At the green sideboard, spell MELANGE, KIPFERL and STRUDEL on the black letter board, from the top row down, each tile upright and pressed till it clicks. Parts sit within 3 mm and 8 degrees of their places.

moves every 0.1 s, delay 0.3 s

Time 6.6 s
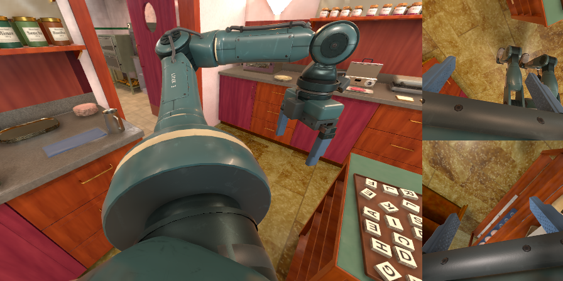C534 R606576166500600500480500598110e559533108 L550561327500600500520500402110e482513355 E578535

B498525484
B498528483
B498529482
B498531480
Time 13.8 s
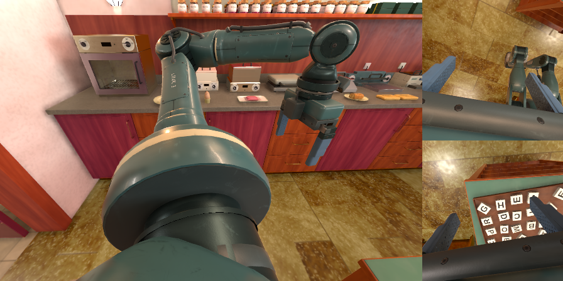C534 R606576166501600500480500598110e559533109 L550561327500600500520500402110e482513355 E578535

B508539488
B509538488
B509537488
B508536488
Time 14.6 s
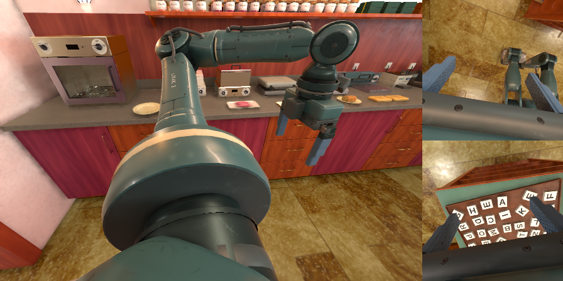C534 R606576166500600500480500598110e559533107 L550561327500600500520500402110e481513354 E578535

B507532490
B506530490
B506529491
B506528491
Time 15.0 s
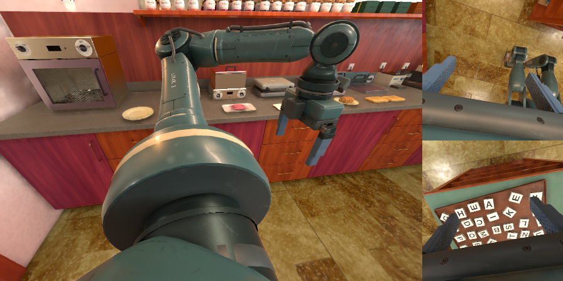C534 R606576166500600500480500598110e559533107 L550561327500600500520500402110e481513354 E578535

B506526492
B505525492
B505523493
B505522493
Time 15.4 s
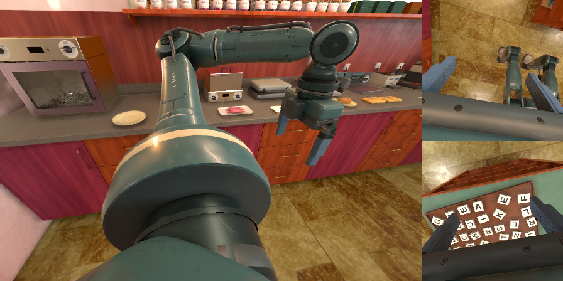C534 R606576166501600500480500598110e559533107 L550561327500600500520500402110e481513354 E578535

B504520494
B504519494
B504517495
B503515495
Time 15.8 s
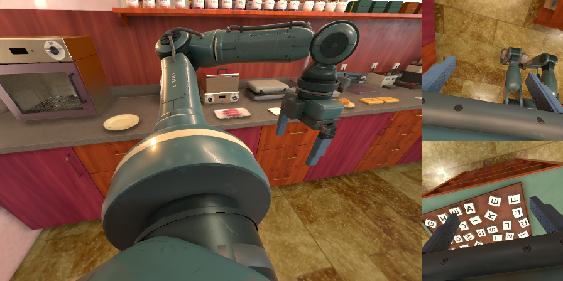C534 R606576166501600500480500598110e559533108 L550561327500600500520500402110e482513354 E578535

B502513496
B502511496
B502510497
B502508498
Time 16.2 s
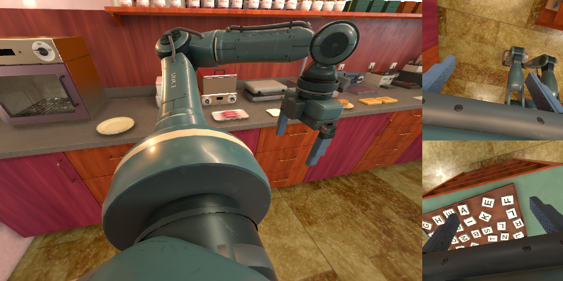C534 R606576166500600500480500598110e559533108 L550561327500600500520500402110e482513355 E578535

B502506498
B501504499
hold
B500501499
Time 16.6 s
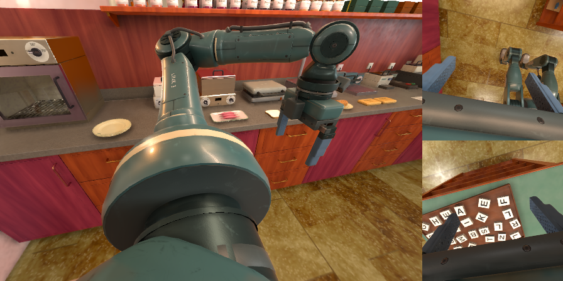C534 R606576166501600500480500598110e559533108 L550561327500600500520500402110e482513355 E578535

B502503498
B505507497
B507510495
B510514493
